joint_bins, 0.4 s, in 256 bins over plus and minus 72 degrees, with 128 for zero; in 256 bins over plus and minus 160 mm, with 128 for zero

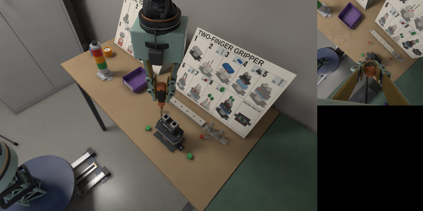R joints 34 37 97 -1 46 -69, 690 -452 244, 1 -1 -100, 58 -82 1, 31. Torso joints 152. Base. Camera 428 -722 687, 40 44 -80, 73 -69 -1

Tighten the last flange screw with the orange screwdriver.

128 128 129 129 127 66 0 128 128 128 128
